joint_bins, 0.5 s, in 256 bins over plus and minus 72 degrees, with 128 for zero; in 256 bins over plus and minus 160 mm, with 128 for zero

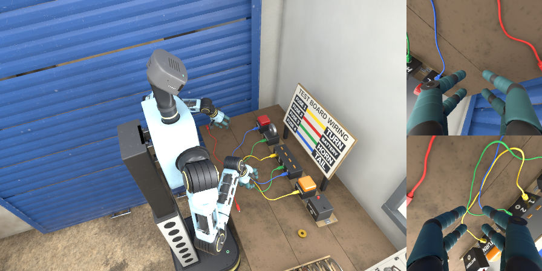R joints -12 22 -42 133 -6 -88 9, 327 -80 904, 41 9 -91, 72 58 38, 26, tips 18 -21 131, 19 21 131, -19 21 131, -19 -21 131. L joints -36 50 6 130 26 -64 -19, 372 347 900, 46 6 -89, -58 78 -24, 27, tips 19 21 131, 19 -22 131, -19 -21 131, -19 21 131. Torso joints 804. Base. Camera 11 -684 1922, 15 69 -71, 93 -34 -14

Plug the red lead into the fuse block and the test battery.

102 117 136 132 121 122 164 59 128 128 128 128 128 128 128 128 128 128 128 128 108 105 151 127 135 124 148 61 128 128 128 128 128 128 128 128 128 128 128 128 128 128 128 128
